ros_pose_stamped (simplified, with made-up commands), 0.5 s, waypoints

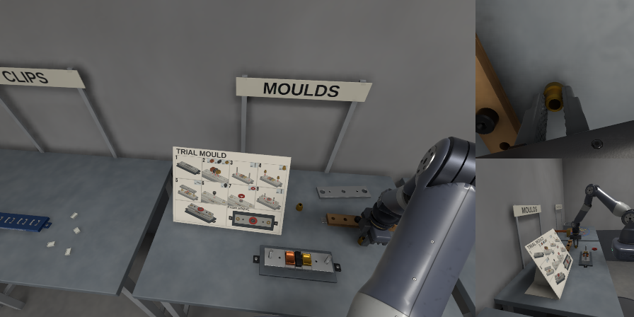R 500 -179 24, 0 1 -100, -99 -13 0, 20. Base. Camera 21 172 796, 70 17 -69, 24 -97 0
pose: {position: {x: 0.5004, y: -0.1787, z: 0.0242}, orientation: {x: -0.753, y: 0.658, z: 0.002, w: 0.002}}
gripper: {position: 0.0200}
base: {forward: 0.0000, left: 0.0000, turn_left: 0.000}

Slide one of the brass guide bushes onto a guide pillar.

pose: {position: {x: 0.4860, y: -0.1616, z: 0.0842}, orientation: {x: -0.754, y: 0.657, z: 0.002, w: 0.006}}
gripper: {position: 0.0000}
base: {forward: 0.0002, left: 0.0001, turn_left: 0.000}
